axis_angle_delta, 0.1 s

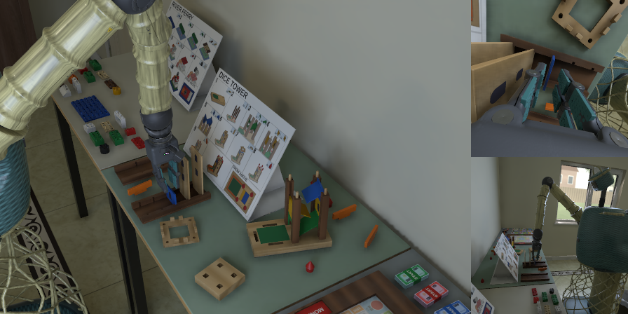R 552 -71 84, 5 1 -100, -99 -12 -5, 24. Base. Camera 216 -1400 1140, 31 75 -58, 92 -39 -2

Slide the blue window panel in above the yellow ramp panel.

position: 0.1 0.1 -0.5; rotation: -0.21 0.98 0.00 1.0
base: 0.0 0.0 0.0
